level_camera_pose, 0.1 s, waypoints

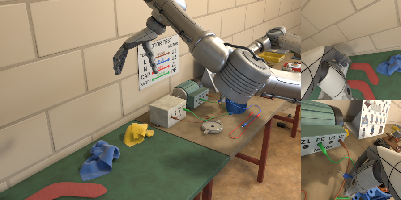R 403 753 1633, -13 99 -1, 16 3 99, 0, tips 18 42 122, 19 62 122, 7 49 68, -11 46 60. L -50 321 965, 0 100 0, 100 0 -7, 104, tips 9 10 133, 25 -112 135, 6 -113 135, -11 -113 131. Camera 833, -1 41 91, 100 2 0
R601688658487599499516503599000t500500500i500500500m500500500r500500500 L487580491500600500600500493104t500500500i500500500m500500500r500500500

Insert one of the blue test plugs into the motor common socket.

R597689666487599502538503592000t504531482i506471479m500499500r500499501 L488580491
